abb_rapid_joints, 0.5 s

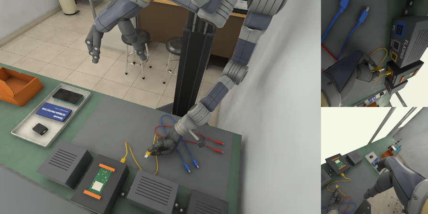R joints -63 90 55 84 -110 -99 41, 488 -125 440, 2 5 -100, 36 -93 -4, 96, tips 15 -12 123, 21 106 124, 4 106 125, -13 107 122, -28 104 102. L joints -5 9 -16 77 29 -44 128, 533 -27 56, 58 -81 -11, -9 -19 98, 2, tips 16 -35 124, 16 -58 126, 7 -45 63, -11 -43 56, -22 -41 51. Torso joints 653. Base. Camera 802 85 706, -59 -18 -78, -33 94 3
T_ROB_R: MoveAbsJ [-63.0,89.8,54.8,84.0,-110.2,-98.5,41.0], vmax, fine, tool0;
T_ROB_R: g_MoveTo 96.0;
T_ROB_R: Set_thumb [14.9,-12.0,123.1];
T_ROB_R: Set_index [21.1,105.6,124.2];
T_ROB_R: Set_middle [3.9,106.3,125.3];
T_ROB_R: Set_ring [-12.5,106.7,121.6];
T_ROB_R: Set_little [-28.1,104.4,102.2];
T_ROB_L: MoveAbsJ [-4.7,8.5,-15.8,77.1,29.5,-43.8,127.7], vmax, fine, tool0;
T_ROB_L: g_MoveTo 1.6;
T_ROB_L: Set_thumb [16.4,-34.7,124.1];
T_ROB_L: Set_index [16.3,-57.6,125.6];
T_ROB_L: Set_middle [6.8,-45.0,63.1];
T_ROB_L: Set_ring [-10.5,-42.9,55.9];
T_ROB_L: Set_little [-21.9,-41.4,50.9];
Set_torso [652.8];
Set_base [0.0,0.0,0.0];

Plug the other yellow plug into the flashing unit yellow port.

T_ROB_L: MoveAbsJ [-4.6,10.9,-13.8,71.0,33.9,-38.9,133.9], vmax, fine, tool0;
T_ROB_L: g_MoveTo 0.4;
T_ROB_L: Set_thumb [17.3,-45.7,120.8];
T_ROB_L: Set_index [17.5,-46.7,121.7];
T_ROB_L: Set_middle [6.8,-45.1,63.8];
T_ROB_L: Set_ring [-10.7,-43.0,55.5];
T_ROB_L: Set_little [-21.3,-41.4,51.4];
